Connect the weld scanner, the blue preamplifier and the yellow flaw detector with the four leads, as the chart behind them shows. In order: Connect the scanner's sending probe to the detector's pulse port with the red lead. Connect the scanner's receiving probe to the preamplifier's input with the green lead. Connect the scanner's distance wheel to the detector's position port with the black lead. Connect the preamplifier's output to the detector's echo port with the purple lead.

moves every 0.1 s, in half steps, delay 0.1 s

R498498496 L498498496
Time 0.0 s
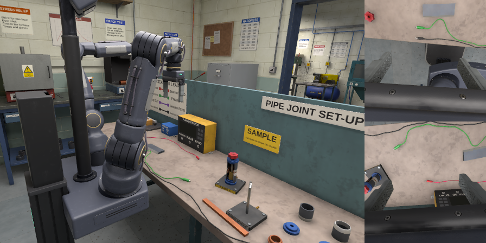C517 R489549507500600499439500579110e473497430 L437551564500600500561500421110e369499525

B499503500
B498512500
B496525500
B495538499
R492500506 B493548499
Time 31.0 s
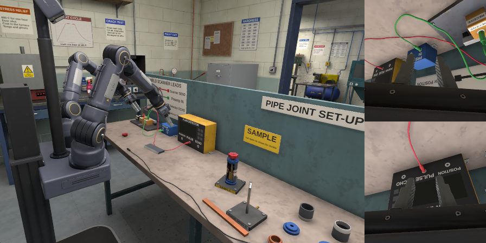C517 R486600565547587517465500594034e428503501 L423600646558581492516498599034e340512605

R543498392500514500500 L501502432506514520500
R543500392500512500500 L501500434506514520500
R543500392500512500500 L501500434505512518500
R543498387499512498500 L501500432504512521500
R543498387499514498500 L501500432504514521500
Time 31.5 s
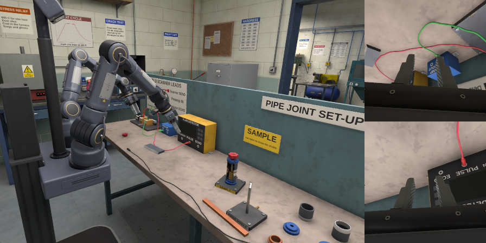C517 R497600538548587512476500597034e430500485 L423600630542590490527498596034e343507598

R542498390500514500500 L501500434506514520500
R542498390500512500500 L500502435507512519500
R540498391500512500500 L500500435507512519500
R542498390499514498500 L500500435507514519500
R541498393497514499500 L501500436507514517500
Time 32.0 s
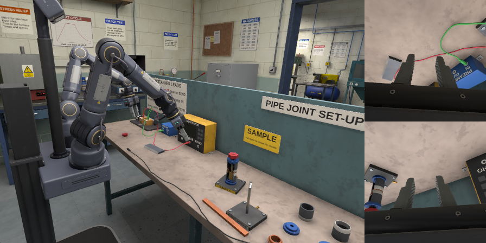C517 R508600509549587507487500599034e430499471 L424601613524597491539498592034e347504593

R542498390498512501500 L500500435507512519500
R542498390500512500500 L501500436509512518500
R542498390499512498500 L501500436511514517500
R541498393499512498500 L501500436510514515500
R543496392500514500500 L501498436510512515500
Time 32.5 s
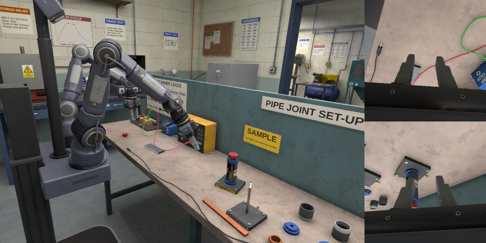C517 R520600481550587500498501600034e431500463 L424601597508600498550498587034e352502588

R541496388500514500500 L501498436511512517500e533500490
R540498391499512498500 L500500439509512518500e537502489
R540498391499512498500 L500500439509514518500
R540498391499512498500 L500500439511514517500
R540496391500512500500 L501504441510514515500
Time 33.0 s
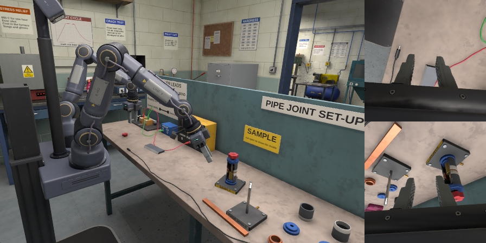C517 R531600453550587495510500600034e437503459 L425601581494600507560498580034e361502584

R540496391500512500500 L500508444510512515500
R541496393499512498500 L499512446510512515500
R538498392499512498500 L499514446513512516500
R538498392500514500500 L499520451513514516500
R538500392500514500500 L500528453514514513500
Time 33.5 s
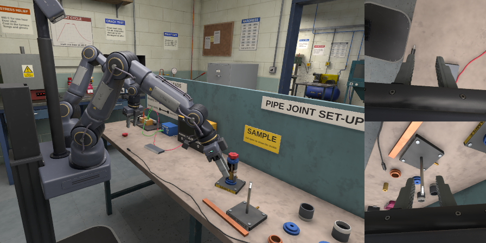C517 R542600425549587490520500598034e446510453 L425604566481596519569499573034e373504577

R539506394499512498500 L500536457514514513500
R537516393499514498500 L498544461514512513500
R536534400499514498500 L497550468514512513500
R532554414499512498500 L496554475513512511500
R528572424499512498500 L494556485510510511500e548532454
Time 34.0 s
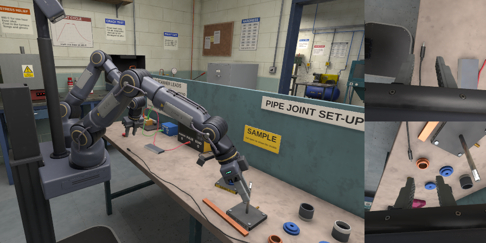C517 R552605398547587484532500595034e459524444 L426615556472590533577500564034e388510566

R527586439499512498500 L490554494508508507500e538526451
R523582458499508498500 L489544501506506503500e523518458
R517566477500504500500 L491532505e516512469
R509542491500502500500 L494518505e509506482
R504518498
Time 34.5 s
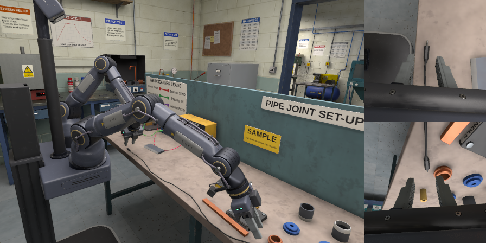C517 R559625386546587481538500592034e470544437 L424627555470587540580500560034e397515555

hold
L498500501500500500500
hold
hold
hold
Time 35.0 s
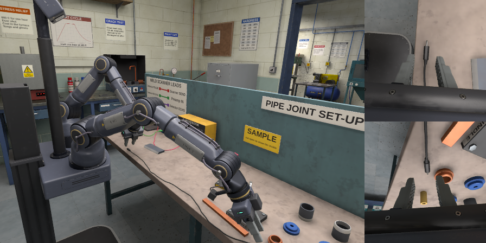C517 R559627386546587481539500592034e471546437 L424627555470587540580500560034e397516554

L496498502
R495496503 L495498503
R496496505 L493498504
hold
hold
hold
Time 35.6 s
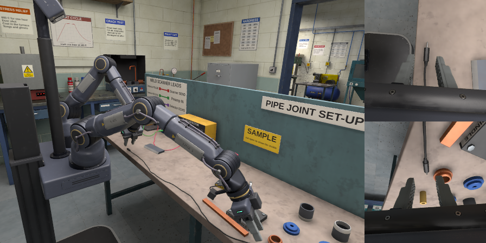C517 R559626386546587481539500592034e470545437 L424627556470587540580500560034e397515555

R504514498500502500492 L496514509e505506488
R512530496 L490528516e509510477
R514542497500500500500 L489538517e512512471
R513538495 L490538515e516514469
R508532498 L490532512e516516478
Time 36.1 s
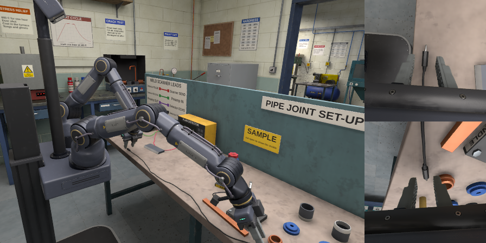C517 R562633386546587480539500592026e473551436 L423633559470587540580500560034e398517551

R502522499 L494522505
R497512499 L496512502
R497502499 L498504501
hold
R498496501500500500474 L498498501500498500466
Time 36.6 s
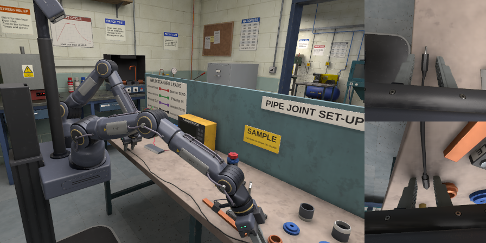C517 R563638385546587480539500592026e474557435 L422637560470587540580500560034e401519548

hold
hold
hold
hold
hold
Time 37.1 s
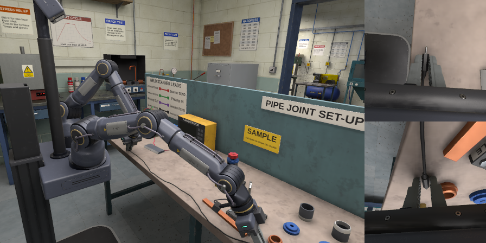C517 R563638385546587480539500592011e474557435 L422637560469586540580500561011e401519548

hold
hold
R496494502 L497498499
R494474505 L499486498
R490450512499498498500 L502468495499500498500
R486422521500496500500 L504446495495498496500
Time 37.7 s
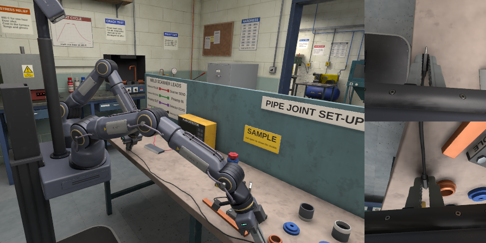C517 R563635386546587480539500592010e474555436 L422636560469586540580500560010e400519548

R482400530500492500500 L504426500492494493500
R481390537500490500500 L502418508491490491500
R478394541500488500500 L498418514490490489500
R479396547500488500500 L498418522487488489500
R478400552501486502500 L498418526486488487500
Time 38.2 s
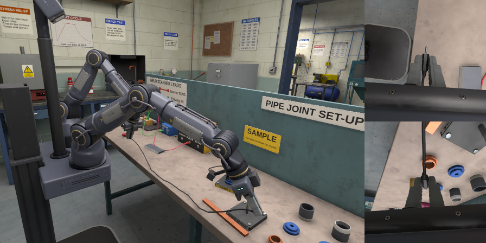C517 R559610394548586484531500595010e467536440 L424617561474591531576499565010e387508555

R474412563501486502500 L496422531486486487500
R468428578500484500500 L494426537485486485500
R462448592500484500500 L495432546484484483500
R458468601500486500500 L493440556484484483500
R458486605500486500500 L494454566485484481500
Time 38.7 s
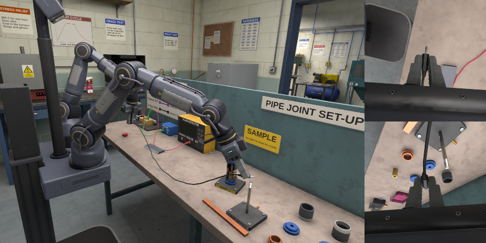C517 R551591413549586490519501598010e455518448 L423598570484597516566499575010e368499567

R457494608500486500500 L492466576485484481500
R455498607501486502500 L490480580488484481500
R456498606501486502500 L491490582488486481500
R456498606500486500500 L491496582488488481500
R455498605500486500500 L492498583491488482500
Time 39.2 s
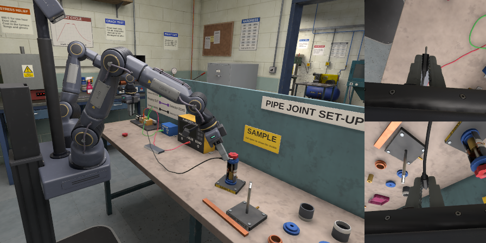C517 R541590441550587496506501600010e442507454 L421591590499600502555499583010e353498576

R455498607502486499500 L493498585491486482500
R458498605502488499500 L492498583491486482500
R457498608501486502500 L491498586490486481500
R455498607501486502500 L491498586490486481500
R454500605500486500500 L493498585493486481500
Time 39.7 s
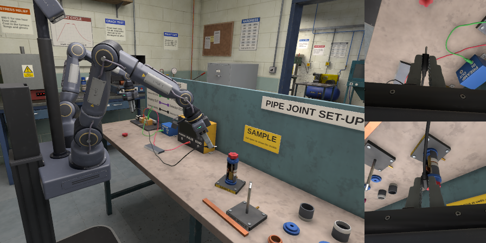C517 R530590469550587502494501600010e433502457 L420591612515599494545499590010e348499582

R455500607500486500500 L493498585493486481500
R458498605500486500500 L492498583493486481500
R456498606501486502500 L493496585493486479500
R455500607501486502500 L492496588495486478500
R455500607500488500500 L492498588496486479500
